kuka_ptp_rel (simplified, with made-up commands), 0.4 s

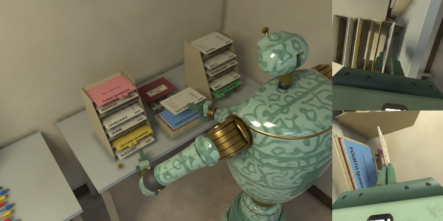R joints 46 21 -90 87 -35 -61 -144, 538 -2 955, 93 36 -11, 11 0 99, 3. L joints 39 45 -100 59 65 66 69, 509 333 836, 94 -33 -7, -8 -1 -100, 22. Torso joints 425. Base. Camera -390 722 2041, 62 -38 -69, -57 -82 -6

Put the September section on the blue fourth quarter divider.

R: PTP_REL {A1 1.20, A2 -1.74, A3 0.09, A4 -2.64, A5 1.08, A6 1.39, A7 -0.79}
R: GRIP(0.2)
L: PTP_REL {A1 0.01, A2 -0.04, A3 -0.02, A4 -0.10, A5 -0.02, A6 0.00, A7 0.08}
